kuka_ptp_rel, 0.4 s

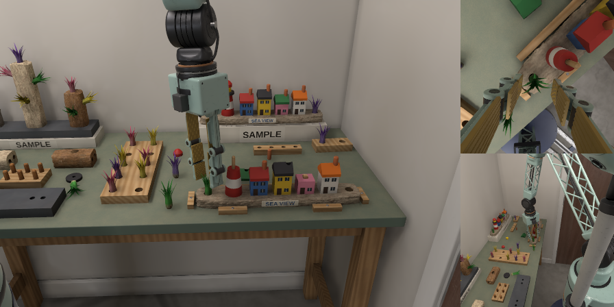R joints -2 37 129 -21 17 30, 603 -14 86, -2 -10 -99, -14 -98 11, 54. Torso joints 144. Base. Camera 55 -567 544, 67 58 -46, 66 -76 -1

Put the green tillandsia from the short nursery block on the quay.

PTP_REL {A1 0.01, A2 0.57, A3 0.07, A4 -0.84, A5 -0.60, A6 0.86}
GRIP(51.9)
